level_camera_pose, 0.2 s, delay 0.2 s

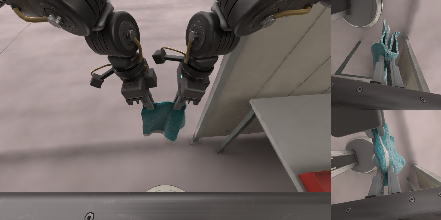R 36 334 258, -23 97 0, -1 -1 100, 9. L -46 334 256, 23 97 -1, 0 1 100, 8. Base. Head 0 55. Camera 1441, 0 82 57, 100 0 0
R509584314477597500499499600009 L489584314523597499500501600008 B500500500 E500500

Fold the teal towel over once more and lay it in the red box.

R510584314477597500499500600006 L489584314523597499501501600004 B515499386
